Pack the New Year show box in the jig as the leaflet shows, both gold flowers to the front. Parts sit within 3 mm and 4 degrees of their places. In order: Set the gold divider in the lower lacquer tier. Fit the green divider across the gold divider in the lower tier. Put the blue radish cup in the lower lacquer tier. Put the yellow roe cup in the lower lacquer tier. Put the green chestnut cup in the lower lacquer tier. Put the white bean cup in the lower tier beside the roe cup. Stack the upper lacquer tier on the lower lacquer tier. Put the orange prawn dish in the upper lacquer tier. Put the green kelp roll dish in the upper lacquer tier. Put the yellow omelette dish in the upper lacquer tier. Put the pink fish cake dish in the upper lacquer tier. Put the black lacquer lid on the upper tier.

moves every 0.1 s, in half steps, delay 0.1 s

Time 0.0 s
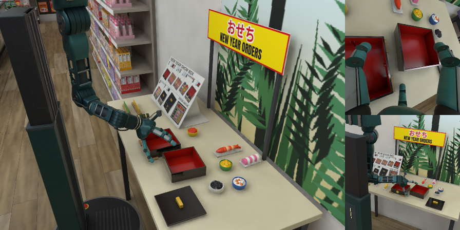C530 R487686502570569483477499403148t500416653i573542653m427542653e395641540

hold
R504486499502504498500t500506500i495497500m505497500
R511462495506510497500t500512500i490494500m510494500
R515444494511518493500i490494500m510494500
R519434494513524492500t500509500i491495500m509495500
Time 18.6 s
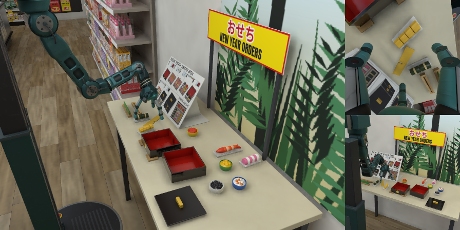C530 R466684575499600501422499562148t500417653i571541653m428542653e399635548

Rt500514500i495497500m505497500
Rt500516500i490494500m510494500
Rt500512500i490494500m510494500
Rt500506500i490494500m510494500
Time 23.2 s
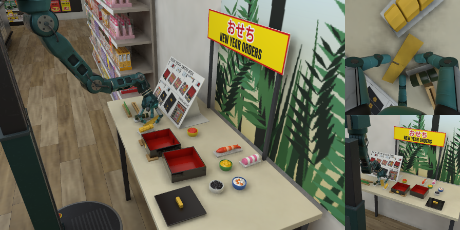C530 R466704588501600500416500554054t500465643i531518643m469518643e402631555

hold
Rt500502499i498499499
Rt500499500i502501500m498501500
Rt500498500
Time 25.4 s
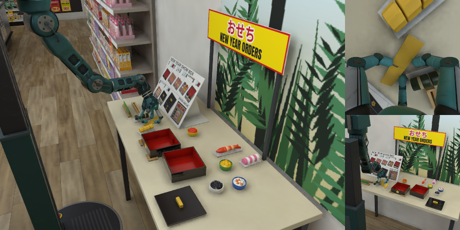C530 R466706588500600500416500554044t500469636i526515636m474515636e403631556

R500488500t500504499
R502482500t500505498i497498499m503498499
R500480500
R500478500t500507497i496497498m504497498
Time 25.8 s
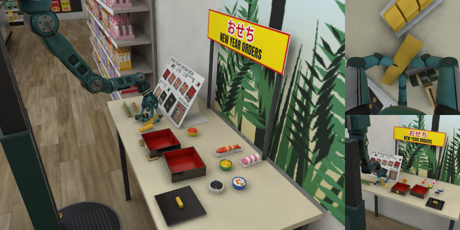C530 R465703588500600500416500554043t500468637i525514636m475514635e402631555

R500476500
R500478500
R500486500
hold
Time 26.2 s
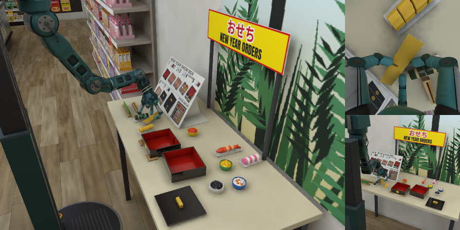C530 R465698588500600500416500554042t500468637i525514636m476514635e401632555

hold
R501476494
R502454484500504500500i496496498m503497499
R494454451498512500500i496496498m503497498
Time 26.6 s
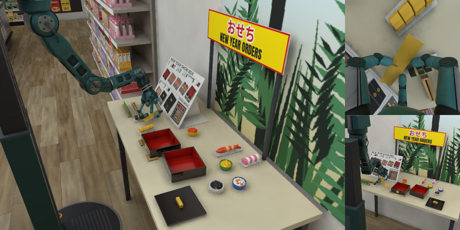C530 R466693587500600500416500555042t500468637i525514635m476514635e401633553

R485466417494522501500t500507496i497496498m503497498
R479476396494530501500i498497499m502497499
R479478388498536500500t500507497i496498498m504498498
R475480384500540498500
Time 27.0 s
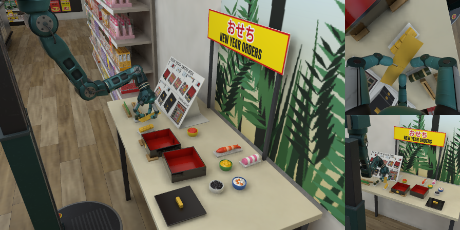C530 R463688569499600497427501568042t500468637i524514635m476514635e397636547

R473480385501542494500
R475482386501542490500
R481488386502540488500
R489496384496538485500
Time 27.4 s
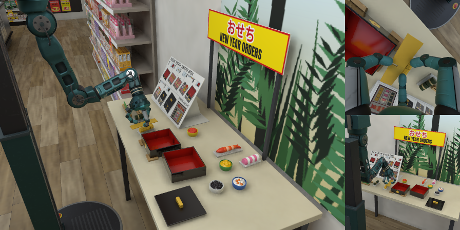C530 R457683541506600499455503589041t500468637i523514635m477513635e386640534

R497502383490534483500
R497506385486532484500
R495508384486532486500
R497516385489536490500
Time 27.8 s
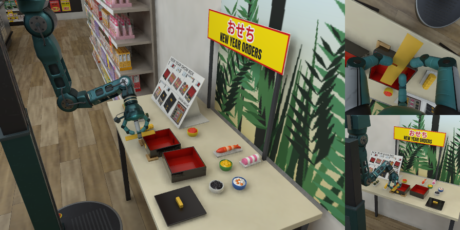C530 R457684515516598489479514597041t500468637i523513635m477513635e379641529

R499526387496542497500
R512538395505548505500
R525546404513552510500
R532544411519554513500
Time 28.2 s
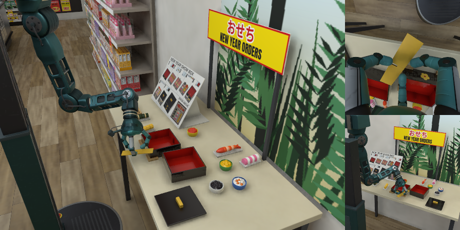C530 R457691495511599487509512599041t500468637i523513635m477513635e385641527

R531538419519550511500
R521524430515542508500
R511514445511534506500
R504504468506520503500
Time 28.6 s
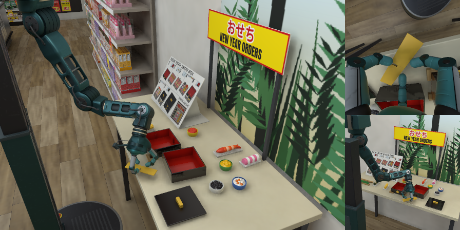C530 R463698478501600499542501591041t500468637i523513635m477513635e406634517

hold
hold
hold
hold
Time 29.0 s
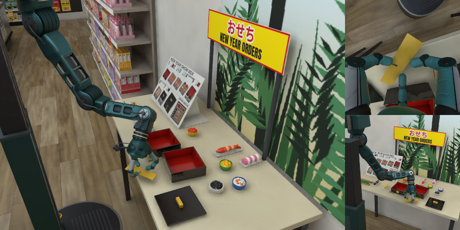C530 R463698476500600500547500588040t500468637i523513635m477513635e410631514

hold
R500514500
R500526500500502500500
R500528500
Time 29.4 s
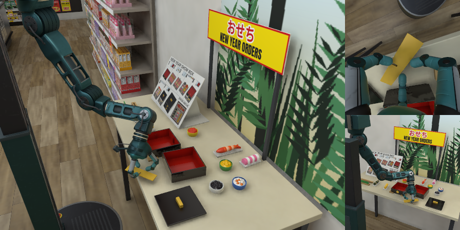C530 R463700476500600500547500588040t500468637i523513635m477513635e410631514

R500526500
R500522500
R502514500
R500508500t500508496i498497499m502498499
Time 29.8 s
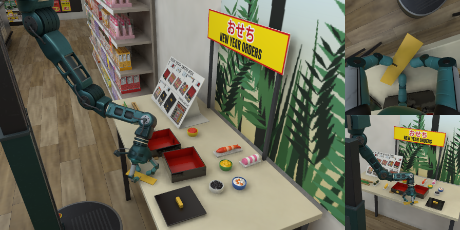C530 R463705476500600500548500588040t500468637i523513635m477513634e412630513

hold
Ri498497498m502498499
Ri498497498m502498499
R502500500500500500500i498497498m502498499
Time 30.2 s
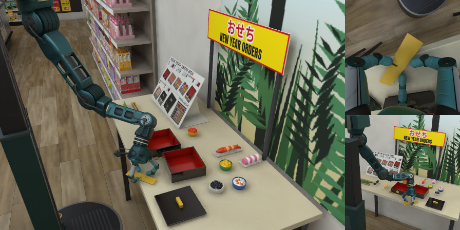C530 R463705476500600499548500588040t500468637i523513635m477513635e412630513

Ri498497499m501498500
Ri498497499m501498499
Ri498497499m501498499
Rt500507497i498497499m501498499
Rt500503499i499499500m501499500
Rt500500501i501500500m499500500
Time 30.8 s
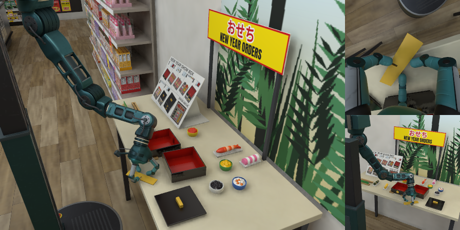C530 R463705476500600499548501588040t500468637i523513635m477513635e412630513

Rt500499501i501501500m499501500
hold
R500502500
hold
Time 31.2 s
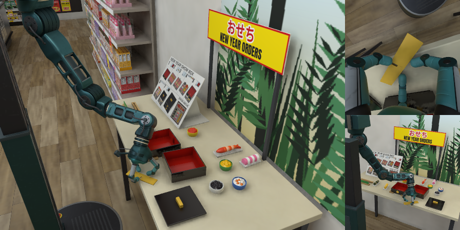C530 R463705476500600499548500588042t500467638i524514635m476514635e412630513

Rt500499502i501501500m499501500
R498498500t500495505i503502501m496502501
R498498500502500500500t500494505m496502502
Rt500497503i504502504m495503505
R502498500t500502498i503502504
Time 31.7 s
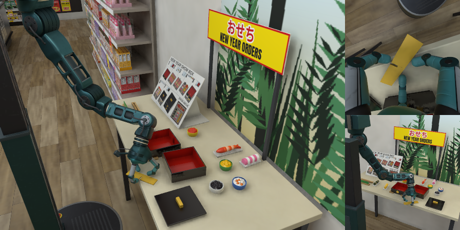C530 R463705476500600500548500588050t500462642i527515636m473516636e412630513

Ri503502504
Rm499501502
hold
R498498500t500497504i505503505m496502505
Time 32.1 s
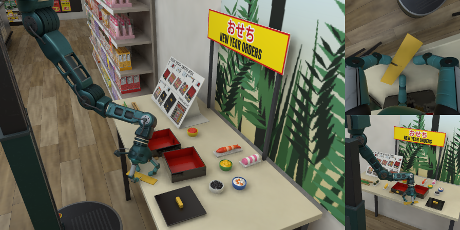C530 R463705476500600500548500588052t500465640i529517640m470517640e412630513

R498494500i505503506m496503506
R500494500i505503506m495503506
Ri504502504
Ri503502503
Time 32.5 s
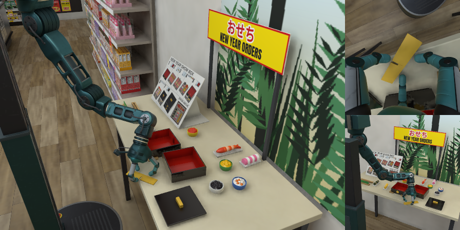C530 R463703476500600500548500588059t500462644i533519645m467519645e411630513

R500504502
R500504502
R500494502i503502501m498501501
R500480502
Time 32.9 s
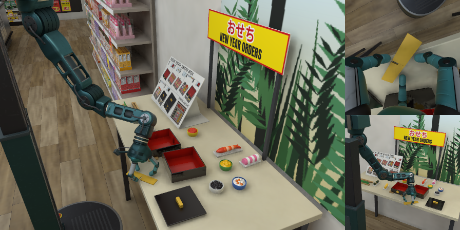C530 R463703476500600501548499588062t500462644i535520647m466520646e411630513

R500458500i500500499m500500499
R500440500i498499498m501499498
R500434500m502499498
R500436500
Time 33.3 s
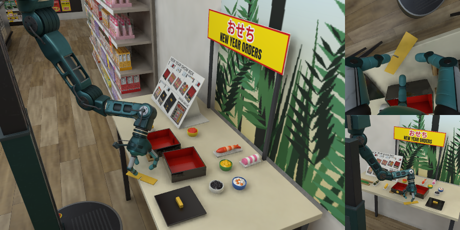C530 R463693476500600500548500588061t500462644i534520646m466520645e410631514

R500458500
R500484500
hold
hold
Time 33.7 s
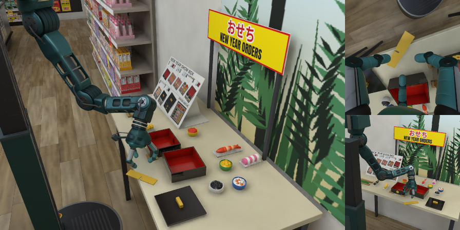C530 R463686476500600500548500588060t500462644i534519645m467519645e409631514

Rt500499501m499501500
Rt500490506i508505505m492505505
Rt500474510i521512509m482510509
Rt500465508i531518508m467519508
Rt500466502i529516503m468518503
Rt500478499i520512499
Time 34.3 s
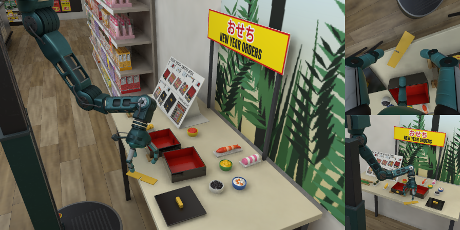C530 R463686476500600500548500588117t500432654i557533654m443533654e410631514

Ri511506498m490506498
Rt500496499
hold
Rt500504500i498499500m502499500
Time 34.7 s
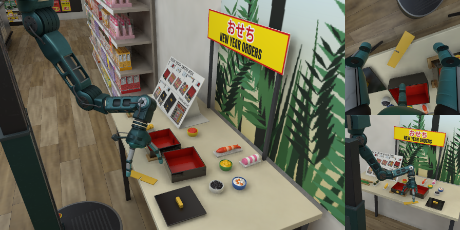C530 R463686476500600500548500588148t500416653i572542653m427542652e410631514

Rt500516500i493496500m507496500
Rt500514500i490494500m510494500
Ri490494500m510494500
Rt500504500i491495500m510494500
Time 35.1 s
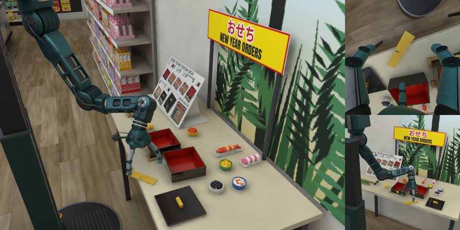C530 R463686476500600500548500588132t500429653i566538653m434538653e410631514

Rt500503500i490494500m510494500
Rt500504500i490494500m510494500
Rt500505500i490494500m510494500
Rt500507500i490494500m510494500
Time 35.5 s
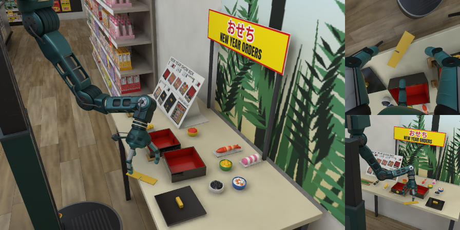C530 R463686476500600500548500588111t500434653i554531653m446531653e410631514

Rt500508500i490494500m510494500
Rt500508500i490494500m510494500
Rt500508500i490494500m510494500
Rt500509500i490494500m510494500
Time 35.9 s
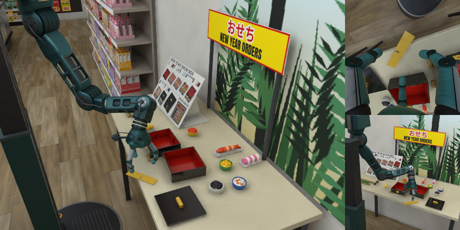C530 R463686476500600500548500588087t500442653i543525653m458525653e410631514

Rt500508500i489494500m511494500
Rt500511500i489494500m511494500
Rt500512500i489494500m511494500
Rt500512500i491495500m509495500
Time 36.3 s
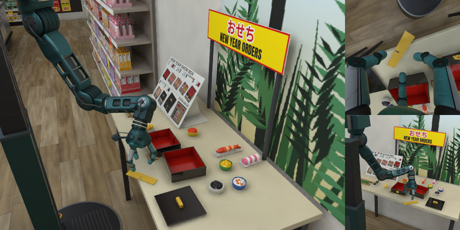C530 R463686476500600500548500588062t500453653i531518653m470518653e410631514

Rt500512500m505497500
Rt500513500m504498500
Rt500504500i497498499m503498499
Rt500508497i488493495m512493495
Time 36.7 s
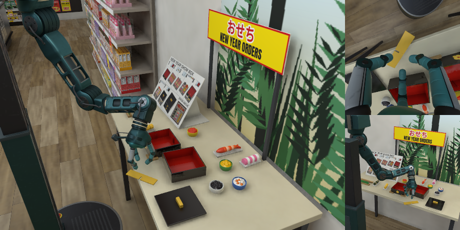C530 R463686476500600500548500588039t500468653i522513653m478513653e410631514

Rt500504500i499500500m501500500
Rt500507498i494497498m505497498
Rt500498501i506503502m494503502
Rt500500501
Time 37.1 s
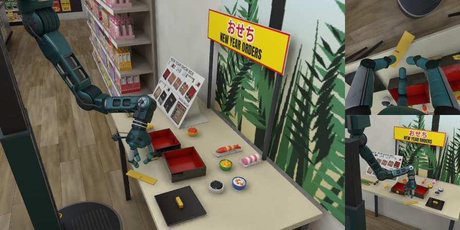C530 R463686476500600500548500588025t500476651i516510651m483510651e410631514

hold
hold
R511474493497496496500t500501500
R522446489493494489500
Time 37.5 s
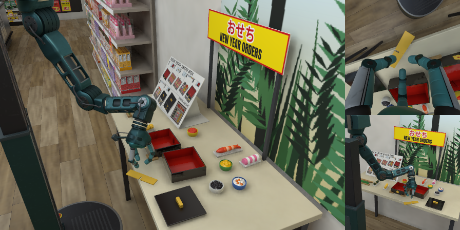C530 R463686476500600500548500588032t500475653i521512652m479512652e410631514

R530422484488490482500
R535406480485486476500
R539392477480482471500
R542388475474480466500
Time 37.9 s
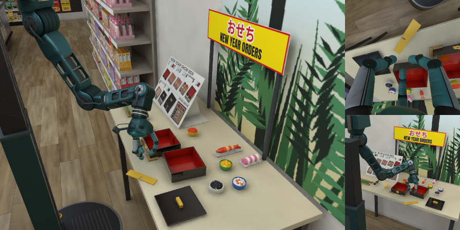C530 R471667472516598491540502592032t500476653i521512652m479512652e410631514

R544386476470478464500
R544386476469478464500
R544388476468480466500
R544388476468482468500
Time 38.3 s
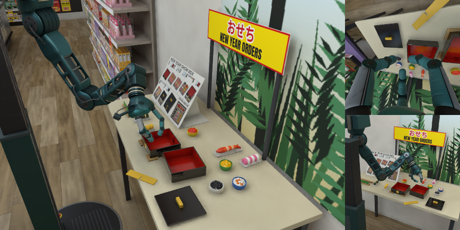C530 R480645467540589477528512595032t500476653i521512652m479512652e409632515

R544390476467484471500
R544394476471486474500
R537412479478490481500
R528430484486494486500
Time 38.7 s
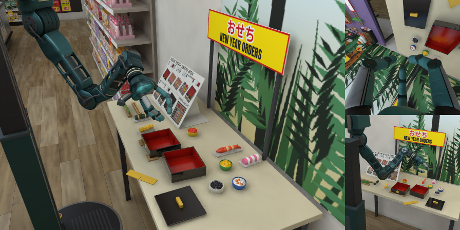C530 R491618460563569464520530593032t500476653i521512652m479512652e414629513

R515462492493496493500
R504488497
hold
hold
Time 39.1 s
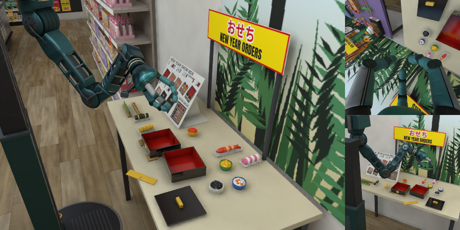C530 R494611459567565463519533592032t500476653i521512652m479512652e416627512

hold
R500506500
R500514500e500514502
R500522500e500526500
R500530502e502534500
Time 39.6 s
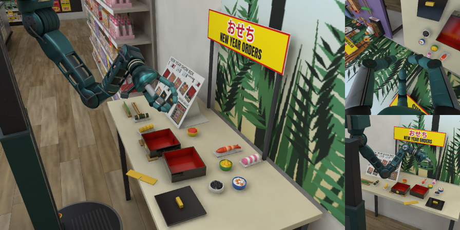C530 R494612459567565463519533592032t500476653i521512652m479512652e415628512

R500538502e500540502
R500548500e496544501
R500552500e494546503
R500548500e496544503
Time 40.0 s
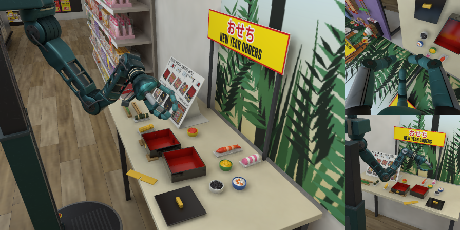C530 R494621459567565463519533592032t500476653i521512652m479512652e415637512

R500542500e498542502
R500538500e500540500
R500538500e500540500
R500536500e502540500
